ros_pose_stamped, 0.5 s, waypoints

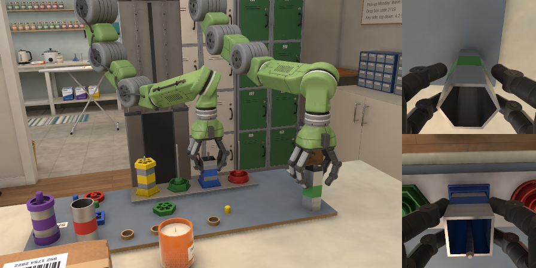R 456 92 939, 0 0 -100, 0 100 0, 36, tips 19 -25 146, 18 26 146, -18 26 146, -18 -25 146. L 658 320 952, 0 0 -100, 0 100 0, 46, tips 19 31 147, 18 -31 147, -18 -31 147, -18 31 146. Base. Camera 1380 -141 1335, -93 21 -30, 23 97 -3
right_pose: {position: {x: 0.4556, y: 0.0922, z: 0.9385}, orientation: {x: 0.000, y: 1.000, z: 0.002, w: 0.002}}
right_gripper: {position: 0.0355}
right_thumb: {thumb_x: 0.0186, thumb_y: -0.0255, thumb_z: 0.1460}
right_index: {index_x: 0.0184, index_y: 0.0261, index_z: 0.1461}
right_middle: {middle_x: -0.0184, middle_y: 0.0260, middle_z: 0.1455}
right_ring: {ring_x: -0.0184, ring_y: -0.0255, ring_z: 0.1456}
left_pose: {position: {x: 0.6577, y: 0.3203, z: 0.9517}, orientation: {x: 0.000, y: 1.000, z: 0.001, w: 0.002}}
left_gripper: {position: 0.0457}
left_thumb: {thumb_x: 0.0187, thumb_y: 0.0306, thumb_z: 0.1468}
left_index: {index_x: 0.0184, index_y: -0.0311, index_z: 0.1470}
left_middle: {middle_x: -0.0184, middle_y: -0.0309, middle_z: 0.1468}
left_ring: {ring_x: -0.0184, ring_y: 0.0310, ring_z: 0.1462}
base: {forward: 0.0000, left: 0.0000, turn_left: 0.000}

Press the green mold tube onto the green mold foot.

right_pose: {position: {x: 0.4545, y: 0.0915, z: 0.9392}, orientation: {x: 0.000, y: 1.000, z: 0.000, w: 0.000}}
right_gripper: {position: 0.0399}
right_thumb: {thumb_x: 0.0186, thumb_y: -0.0283, thumb_z: 0.1464}
right_index: {index_x: 0.0184, index_y: 0.0284, index_z: 0.1466}
right_middle: {middle_x: -0.0184, middle_y: 0.0276, middle_z: 0.1458}
right_ring: {ring_x: -0.0184, ring_y: -0.0270, ring_z: 0.1460}
left_pose: {position: {x: 0.6579, y: 0.3202, z: 0.9518}, orientation: {x: -0.004, y: 1.000, z: 0.000, w: 0.001}}
left_gripper: {position: 0.0265}
left_thumb: {thumb_x: 0.0187, thumb_y: 0.0212, thumb_z: 0.1468}
left_index: {index_x: 0.0184, index_y: -0.0203, index_z: 0.1470}
left_middle: {middle_x: -0.0184, middle_y: -0.0219, middle_z: 0.1468}
left_ring: {ring_x: -0.0184, ring_y: 0.0220, ring_z: 0.1470}
base: {forward: -0.0001, left: -0.0001, turn_left: 0.000}
